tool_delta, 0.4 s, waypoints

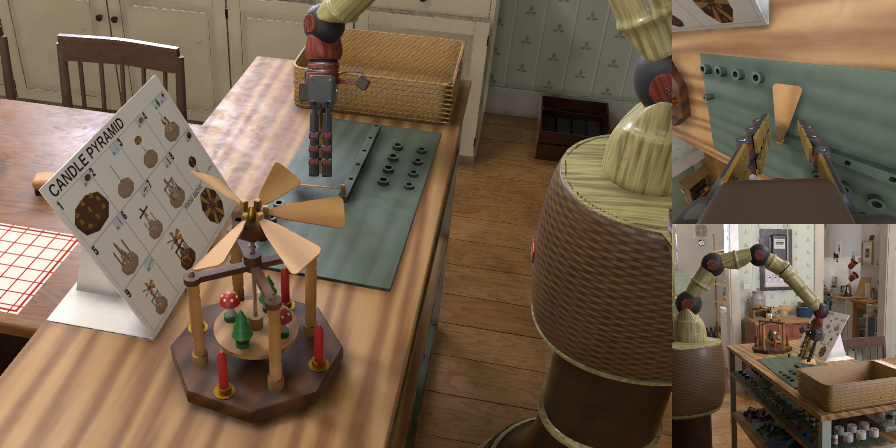R -14 836 1418, 0 91 -41, 8 41 91, 44. Base. Camera 907, 1 57 82, 100 -2 0

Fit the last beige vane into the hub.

R500501532499499499500 B500500500
